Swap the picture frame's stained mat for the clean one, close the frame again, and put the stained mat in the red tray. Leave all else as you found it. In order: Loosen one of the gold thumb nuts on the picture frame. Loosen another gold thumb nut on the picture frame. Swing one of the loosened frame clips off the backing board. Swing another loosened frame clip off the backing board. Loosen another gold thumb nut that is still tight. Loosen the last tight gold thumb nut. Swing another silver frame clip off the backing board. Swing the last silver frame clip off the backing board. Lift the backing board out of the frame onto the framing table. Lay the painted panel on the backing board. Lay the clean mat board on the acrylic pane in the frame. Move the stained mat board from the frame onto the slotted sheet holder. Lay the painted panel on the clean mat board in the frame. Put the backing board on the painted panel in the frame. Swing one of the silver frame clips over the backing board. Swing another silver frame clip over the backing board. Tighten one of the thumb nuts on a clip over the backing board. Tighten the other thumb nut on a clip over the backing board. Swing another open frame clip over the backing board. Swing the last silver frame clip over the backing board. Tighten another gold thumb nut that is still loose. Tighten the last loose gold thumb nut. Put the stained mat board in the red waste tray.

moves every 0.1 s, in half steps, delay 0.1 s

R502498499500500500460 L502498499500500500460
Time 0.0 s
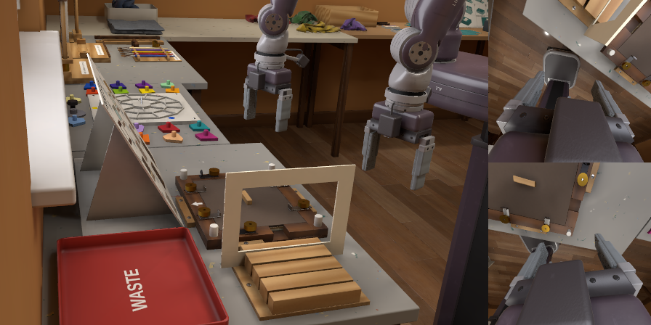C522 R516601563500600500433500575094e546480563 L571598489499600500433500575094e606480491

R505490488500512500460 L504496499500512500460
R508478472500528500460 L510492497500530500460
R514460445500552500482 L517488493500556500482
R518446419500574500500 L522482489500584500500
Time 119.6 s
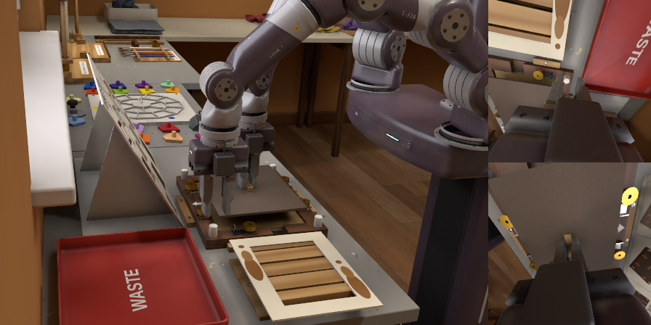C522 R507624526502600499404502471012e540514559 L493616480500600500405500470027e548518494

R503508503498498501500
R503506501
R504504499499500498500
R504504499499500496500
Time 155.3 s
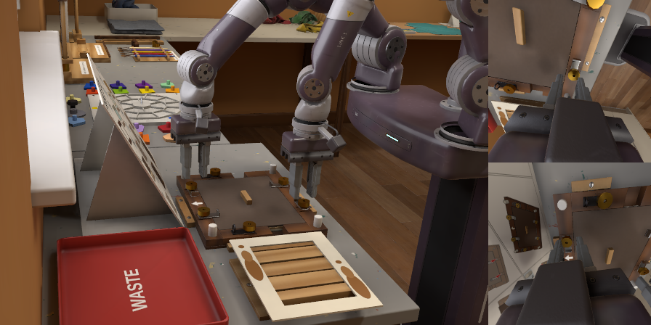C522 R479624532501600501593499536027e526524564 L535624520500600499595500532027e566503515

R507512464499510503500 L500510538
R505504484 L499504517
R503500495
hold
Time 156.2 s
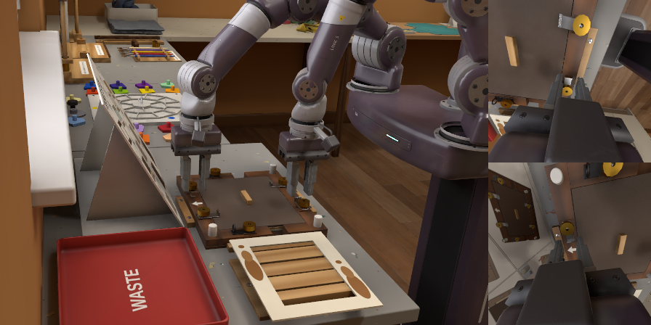C522 R479627525500600500595500530027e526529559 L535626526500600500595500530027e564506521

R504510501500502500500 L503510501
R503510501 L503510501
R503510501 L503510501
R503510501 L501510502
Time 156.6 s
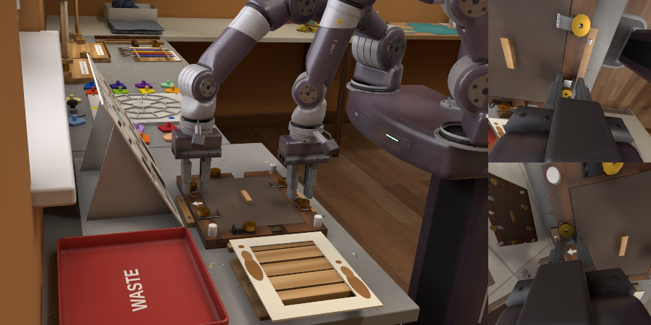C522 R480629525500600500596500528027e526530558 L535628527501600500596500529027e563507521

R503508501 L500508500
L502504499
hold
hold
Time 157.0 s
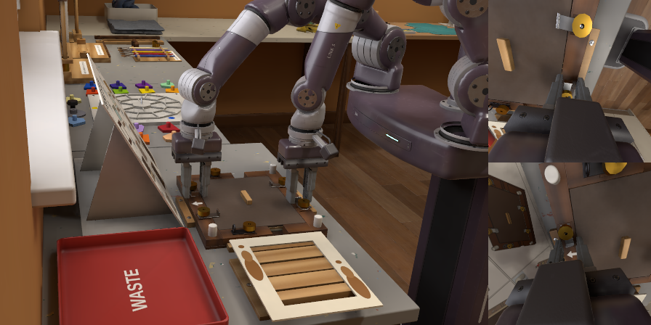C522 R480631525500600500596500528027e526532558 L535630527500600500596500529027e562509521

R502498499500500500473 L503498501500500500473
hold
hold
R501500502
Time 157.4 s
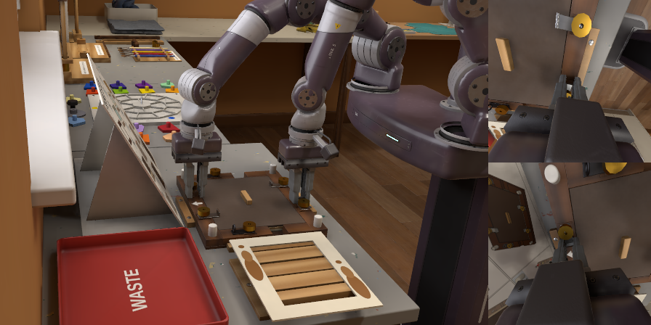C522 R480631525500600500596500528015e526532558 L535630527500600500596500529015e562509522

R503498501500496500500 L500498500500496500500
R505498503500482500500 L496498499500482500500
R510496505500468500500 L493496498498468501500
R512496505500462500500 L492496496499462503500
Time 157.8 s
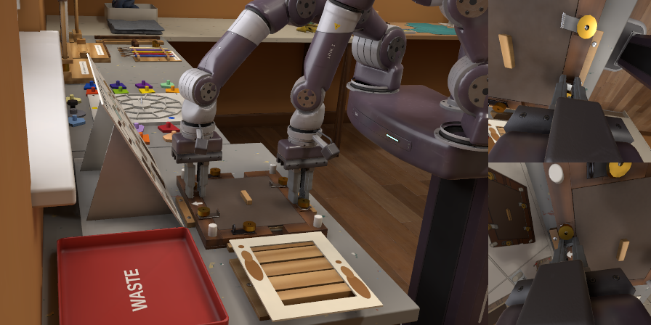C522 R480631526500600500593500537015e526531558 L534630527501600500593499537015e562509521

R511496507500462500500 L492496496499462503500
R511496507500462500500 L494496495500462500500
R509496508500462500500 L494498494500462500500
R509496508500462500500 L494498494500462500500
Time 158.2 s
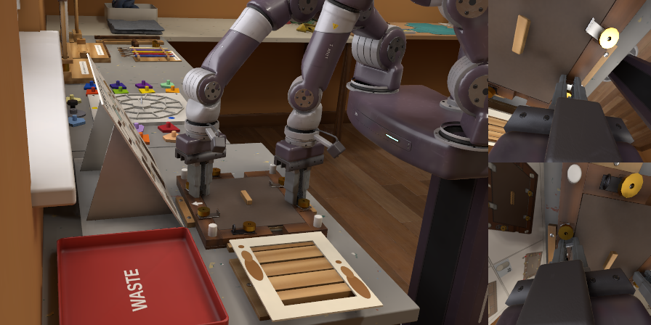C522 R482631527500600500579500562015e527529559 L533630526500600500578500562015e561509521

R509496508500462500500 L494498494498462501500
R509498508501462502500 L496498493498462501500
R509498508501462502500 L496498493500462500500
R507496508502462499500 L497498490500462500500
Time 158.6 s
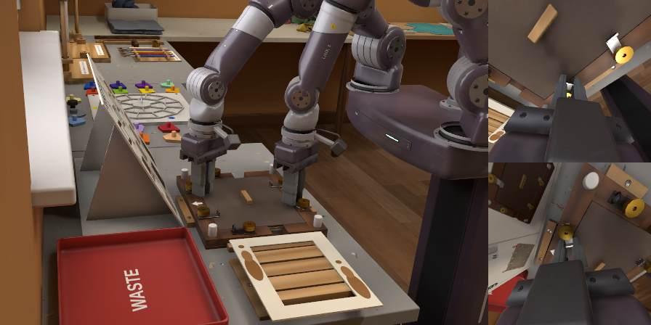C522 R484631528499600499558501582015e527528560 L531630524500600500558500582015e561509520

R505496509502462499500 L497498490500462500500
R506496511500462500500 L497498490500462500500
R506498511500462500500 L499498490498462501500
R506498511500462500500 L499498490498462501500
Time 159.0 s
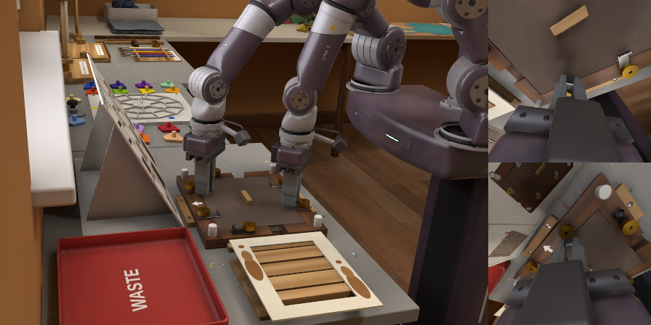C522 R485630530500600500533500595015e528527560 L530630522500600501532499595015e560509518

R503498510500462500500 L501498489498462501500
R503500510500462500500 L501500489500462500500
R504500511500462500500 L501502491500462500500
R504502511501462502500 L503502491498464501500
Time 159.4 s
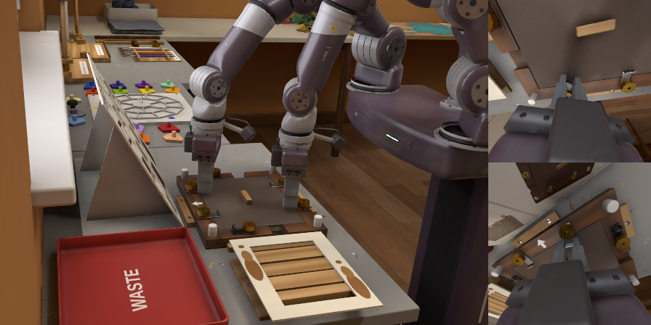C522 R485631532500600499505501600015e527526562 L530630520500600501504499600015e560509517

R501502510500462500500 L503502491498464501500
R501504510502462499500 L505504490500462500500
R501504508502466499500 L505504490499464498500
R501504508500476500500 L506504492499474498500
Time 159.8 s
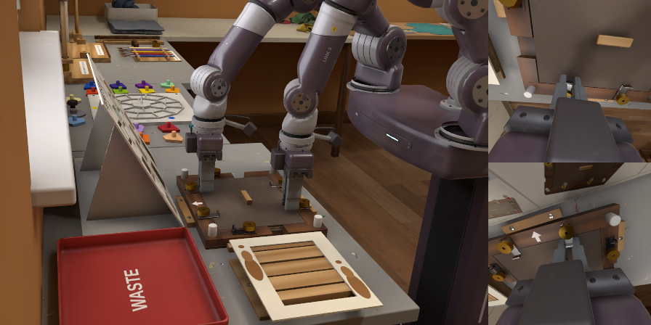C522 R485631534499600499477500597015e527525563 L530630518500600501476499597015e560510516

R502504506500486500500 L505504494500488500500
R502500499502498499500 L504502499498500501500
R502500499502508499500 L503500501498508501500
hold
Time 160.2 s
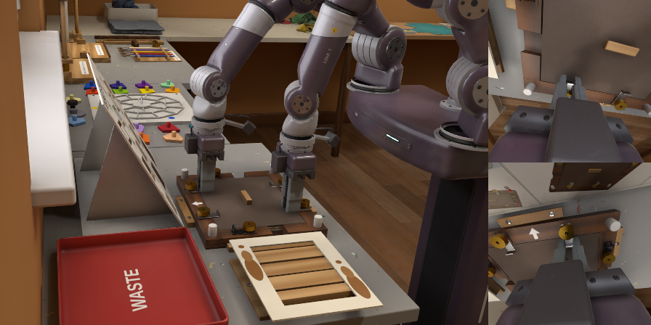C522 R485631535500600500469500595015e527525563 L530631517500600500469500595015e559510515

R502500499 L503500501
hold
hold
R502500499498502501521 L503500501499502498521
hold
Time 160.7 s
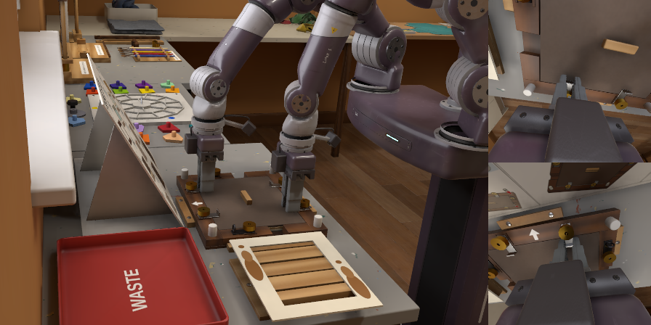C522 R485631535500600500471500596015e527525563 L530631517500600500470500596015e559510515

hold
L502498499
R502494499 L502496499
R500488500 L503488501
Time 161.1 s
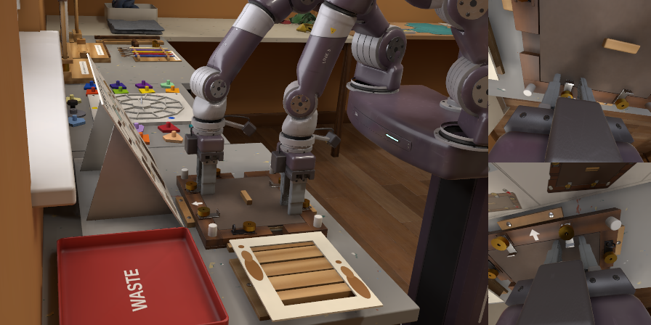C522 R485631535500600499472501596036e527525563 L530631517501600500471501596036e559510516

R496482499500492500500 L508482504501496502500
R482484495500466500500 L521484506500482500500
R472488490500438500500 L532490509500468500500
R470494491500416500500 L532494509500456500500
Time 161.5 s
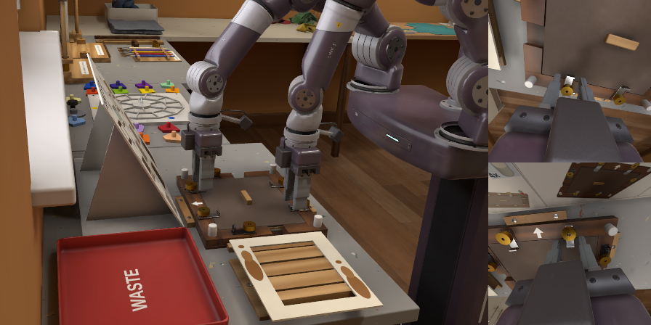C522 R482628534500600499456501590036e527525563 L533628518500600500463500593036e562508516

R477496493500400500500 L525494507500450500500
R489498497501394502500 L516496505500448500500
R496498499501396502500 L508500504500448500500
R502500499500398500500 L504502501500448500500
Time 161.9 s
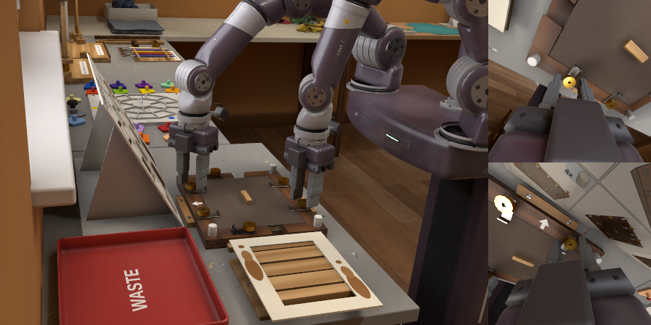C522 R478628533500600500408500538036e525528563 L537627520500600500432500573036e564506517

R502500499500412500464 L502500499500456500464
R503500501498450501500 L503500501500476500500
R503498501 L503500501500492500500
hold
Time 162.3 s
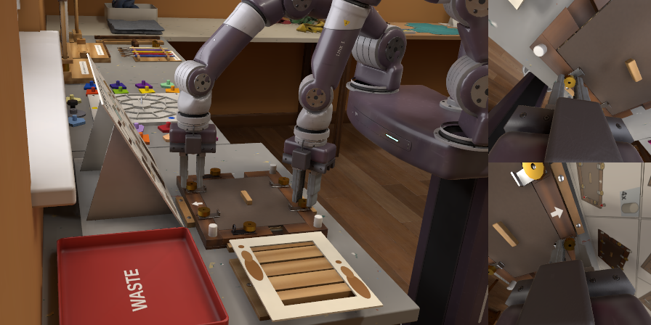C522 R477628532500600499401500489023e524528563 L537628519500600500416500554023e564506517

R503498503502514499500 L503500501500516500500
R503498503502558499500 L503500501500560500500
R503498501500600500500 L503500501500600500500
R503498501500618500500 L503500501500618500500
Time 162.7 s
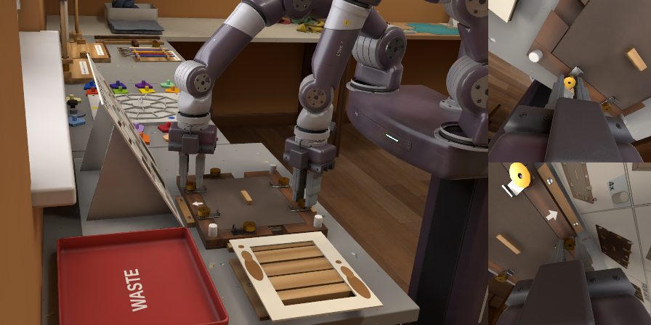C522 R477628532500600500401500516022e524528563 L537628519500600500434500575022e564506517

R503498501500620500500 L503500501500620500500
R503498501500620500500 L503500501501620497500
R503500501500620500500 L503500501501620497500
R503500501500620500500 L503500501500620500500
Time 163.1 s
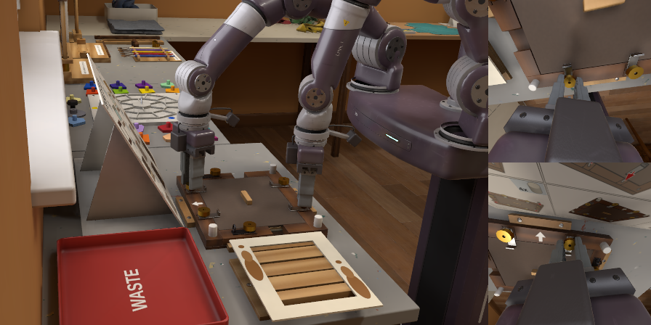C522 R477628532500600500450500587022e525528563 L537628519500600500516500599022e564506517

R503500501500620500500 L503500501500620500500
R503500501500622500500 L503500501502620499500
R503500501500622500500 L503500501502620499500
R503500501500620500500 L503500501502620499500
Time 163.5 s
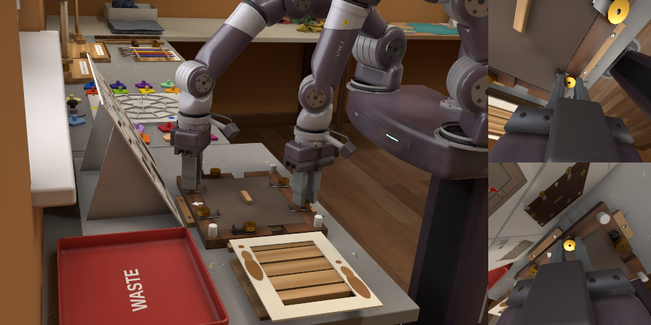C522 R477628532500600500536500593022e525528563 L537628519500600500587500550022e564506517

R503500501500620500500 L503500503500622500500
R503500501500620500500 L503500503500620500500
R503500501500620500500 L503500503502620499500
R503500501500620500500 L503502503502620499500
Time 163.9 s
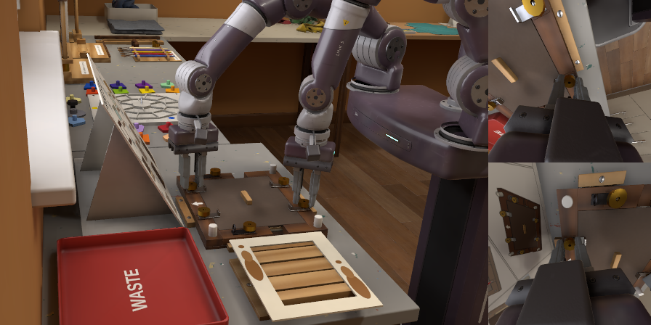C522 R477628532500600500595500531022e525528563 L537628519499600499593500464022e564506517

R503500501500620500500 L505502503502620499500
R503500501500620500500 L505502503502620499500
R503500501500606500511 L505502503502606499511
R503500501500562500500 L505502503499562498500
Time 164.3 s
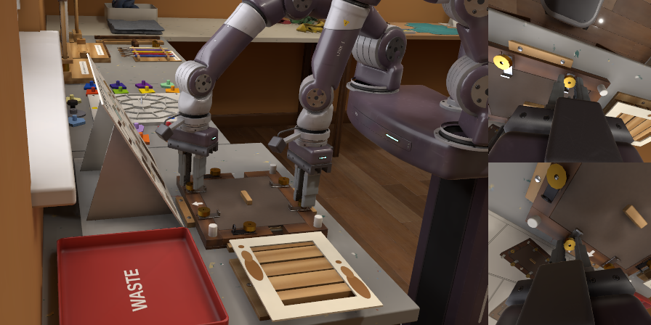C522 R477628532500600500585500447022e525529562 L537628519499600500533500405022e564506517

R503500501500520500500 L503500501500520500500
hold
R500496500500486500500 L500496500500484500500
R500494500500442500500 L501496502500442500500
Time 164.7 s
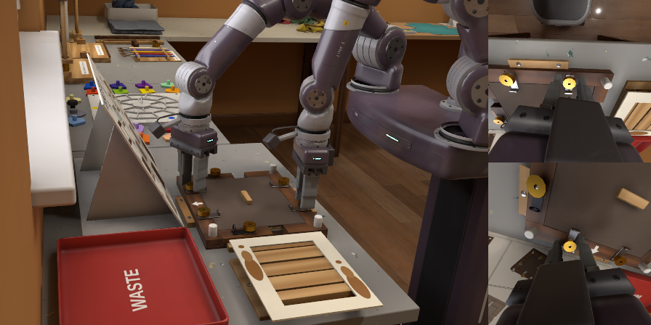C522 R478629533500600501575500434033e525529562 L537628520500600500517500401033e564506517

R503492501500400500500 L501494502500400500500
R503490501498382501500 L502492499500382500500
R502492499498380501500 L502492499498380501500
R503496501500380500500 L503494501498380501500
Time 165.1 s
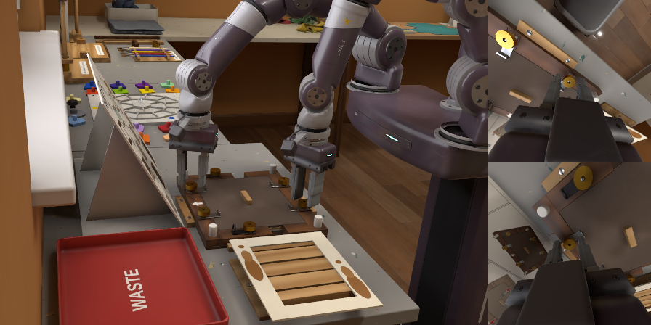C522 R478627533500600500600500499033e525528563 L537627519500600500577500436033e564505517

R503498501500380500500 L501498502500380500500
R502498499500380500500 L502500499500380500500
R500498500500380500500 L502498499500380500500
R501498502500378500500 L503498501498380501500
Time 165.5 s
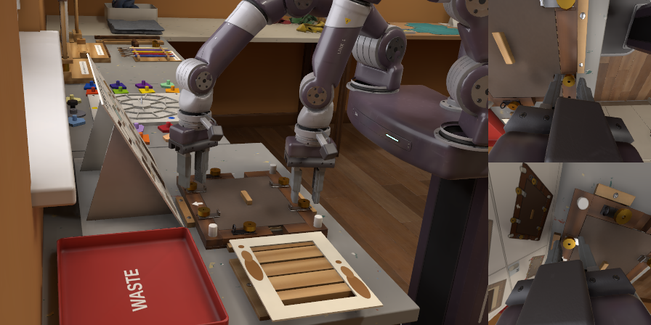C522 R478627532500600500564500577033e525528563 L537627519500600500598500519033e564505517

R503498501500380500500 L503498501497380499500
R503498501500380500500 L503500501500380500500
R502498499500380500500 L500500500500380500500
R502498499500380500500 L502498499500378500500
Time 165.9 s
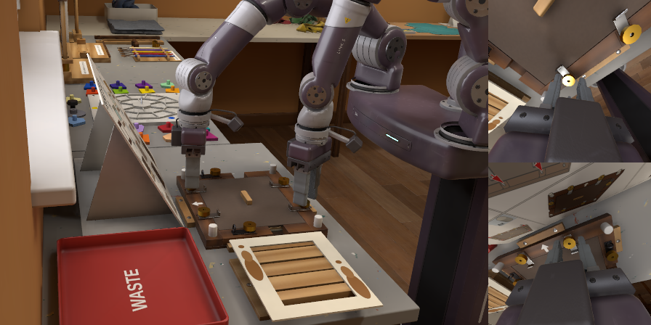C522 R478627533500600500481500598033e525528563 L537627520500600500547500588033e565505517

R503498501500380500500 L503498501500380500500
R503498501500378500500 L503498501498380501500
R501498502500380500500 L503498501498380501500
R500498500500380500500 L500498500500380500500
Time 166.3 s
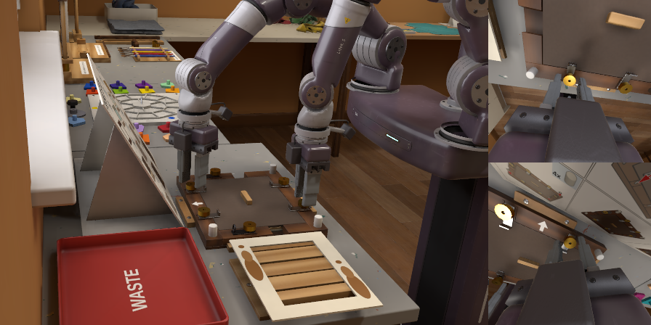C522 R478627533501600500412501547033e525528563 L537626520500600500461500592033e564505517

R502498499500380500500 L500500500500380500500
R502498499498380501500 L503500501500380500500
R503500501498380501500 L503500501498380501500
R501500502501380502500 L503500501498380501500
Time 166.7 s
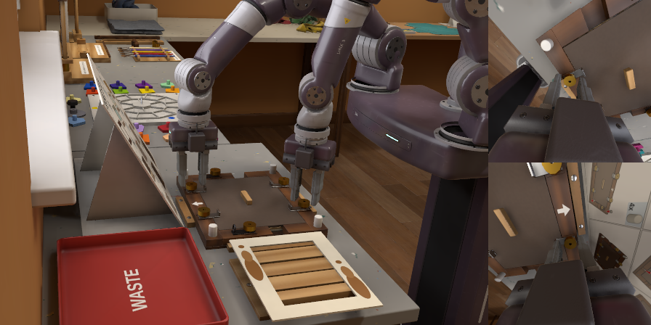C522 R478627532501600500408501462033e525528563 L537627520500600500404500529033e564505517

R501502502501380502500 L503502501500380500500
R502504499500380500500 L502504499500380500500
R502504499500380500500 L500504500498380501500
R503502501500380500500 L500502500498380501500
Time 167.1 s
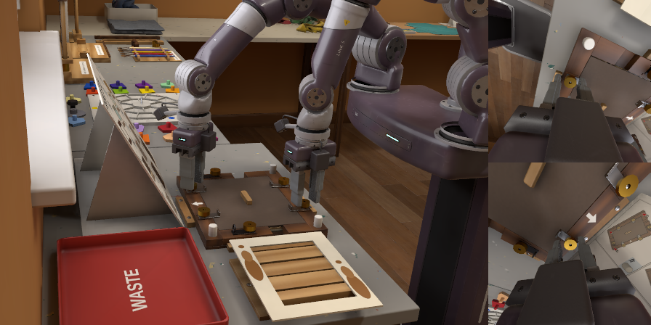C522 R478628533500600501471501404033e525529563 L537628519501600500417501444033e564506517

R503500501498394501500 L503502501498394501500
R503500501498438501500 L503500501498438501500
R503500501500480500500
L500498500501498502500
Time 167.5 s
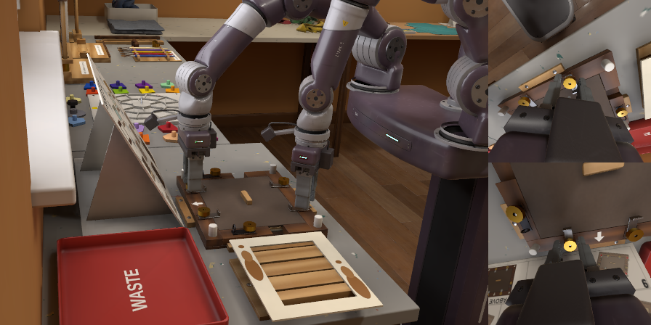C522 R478629533500600500531500405033e525529563 L537628520500600500464500407033e563506517

R500498500
L503498501500500500500
L503498501
hold
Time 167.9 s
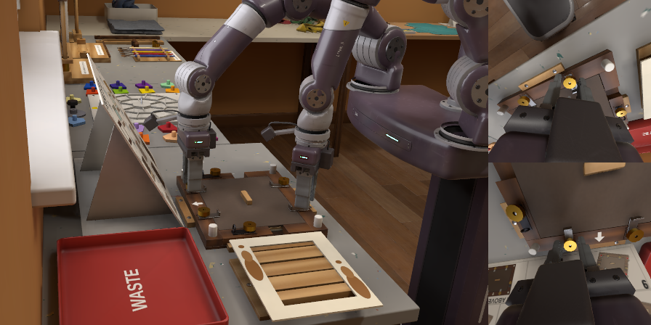C522 R478629533500600500531500405033e524529562 L537628520500600500464500407033e563506517

R503498501500500500467 L502500499500500500467
hold
hold
hold
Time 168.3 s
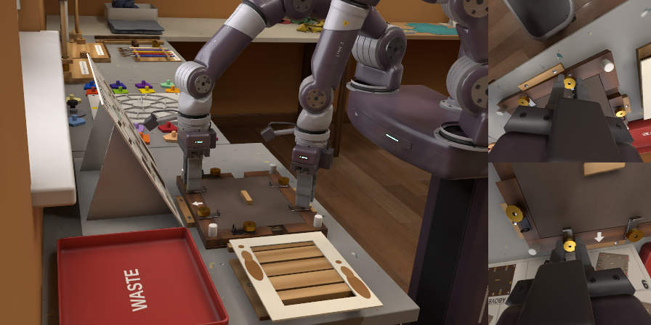C522 R478629533500600500531500405023e525529562 L537628520500600500464500407022e563506517

R503498501500514500500 L503498501500516500500
R502498499500558500500 L503498501500560500500
R502498499500600500500 L503500501500600500500
R503498501500618500500 L503500501502616499500
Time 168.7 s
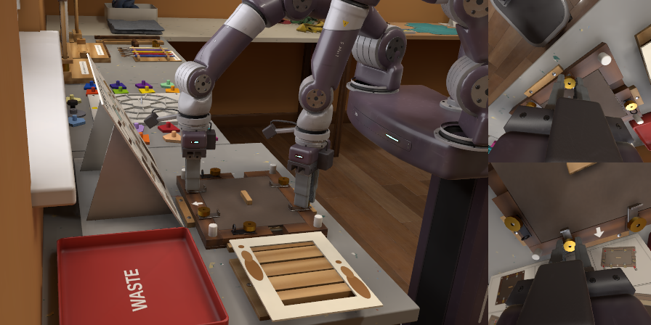C522 R478629533501600500503500400022e525529563 L537628519500600500439500421022e563506517

R501498502500620500500 L503498501502620499500
R501498502500620500500 L503500501502620499500
R503498501500610500500 L503500501502610499500
R503498501500582500500 L505498503500582500500
